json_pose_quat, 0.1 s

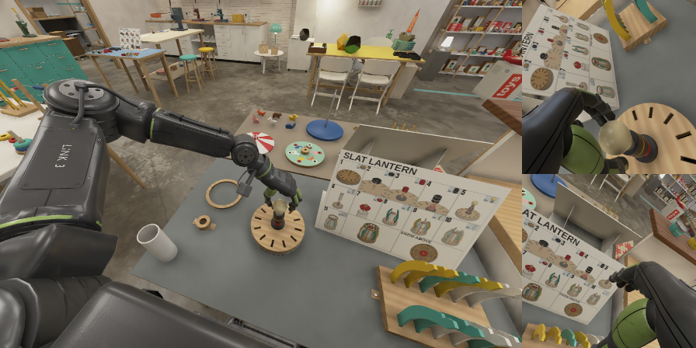R 351 -342 1196, 1 0 -100, 97 -25 1, 96, tips 15 -12 123, 21 106 124, 4 106 125, -13 107 122, -28 104 102. L 415 57 955, 2 0 -100, -16 99 0, 51, tips 15 -14 124, 24 -79 125, 6 -80 126, -10 -40 66, -22 -39 60. Base. Head 17 46. Camera 99 23 1414, 67 21 -72, 30 -96 0
{"right": {"position": [0.351, -0.342, 1.196], "rotation": [0.003, 0.792, 0.611, 0.002], "gripper": 0.096, "thumb": [0.015, -0.012, 0.123], "index": [0.021, 0.106, 0.124], "middle": [0.004, 0.106, 0.125], "ring": [-0.013, 0.107, 0.122], "little": [-0.028, 0.104, 0.102]}, "left": {"position": [0.415, 0.057, 0.955], "rotation": [0.008, -0.081, 0.997, 0.000], "gripper": 0.051, "thumb": [0.015, -0.014, 0.124], "index": [0.024, -0.079, 0.125], "middle": [0.006, -0.080, 0.126], "ring": [-0.010, -0.040, 0.066], "little": [-0.022, -0.039, 0.060]}, "base": [0.000, 0.000, 0.000], "head": [0.300, 0.799]}

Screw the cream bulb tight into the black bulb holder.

{"right": {"rotation": [0.004, 0.792, 0.611, 0.002]}, "left": {"position": [0.414, 0.056, 0.956], "rotation": [0.008, -0.189, 0.982, 0.001], "index": [0.023, -0.080, 0.125], "ring": [-0.010, -0.041, 0.065], "little": [-0.021, -0.039, 0.060]}, "head": [0.298, 0.799]}
